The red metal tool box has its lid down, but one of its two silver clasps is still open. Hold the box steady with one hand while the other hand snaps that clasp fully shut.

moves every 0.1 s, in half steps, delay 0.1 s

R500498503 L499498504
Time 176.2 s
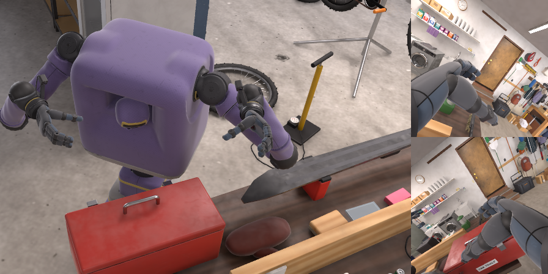C542 R425724491597525492493496400083t517489604i526592607m507592607e357775556 L539695461443516419422520559083t517511604i526408607m507408607e584758518

R499494504 L499494504
R499486504e489480504 L499486504e489496491
R499476504e484464511 L499474504e481490488
R499464504e486452512 L499464504e480482490
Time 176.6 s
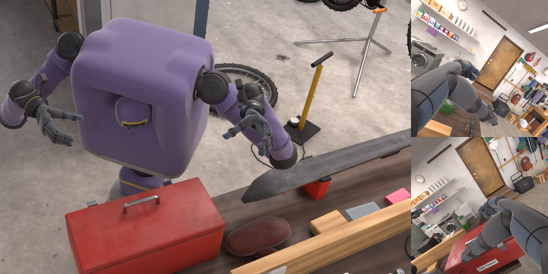C542 R425722491597525492493496400083t517489604i526592607m507592607e356773556 L539693461443516420422520559083t517511604i526408607m507408607e583758517

R499458504e489446511 L501456506e483472492
R498450503e488440509 L499450504e485462491
R499442502e489436504 L500442503e485454486
R500444503e493440502 L500444503e486456489
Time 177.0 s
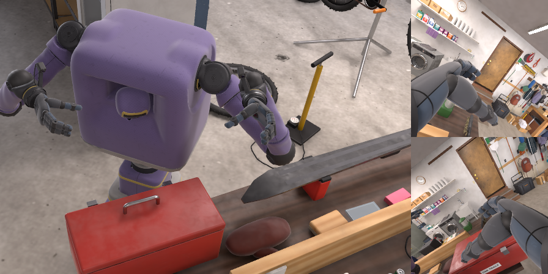C542 R425714492597525492493496400083t517489604i526592607m507592607e353761558 L539685461443516420422520559083t517511604i526408607m507408607e579751515

R499452504e495448506 L498452503e488462493
R499456504e497452508 L498456503e488466496
R499456502e498452506 L500454503e488464496
R499456502e496450505 L500454503e488464496
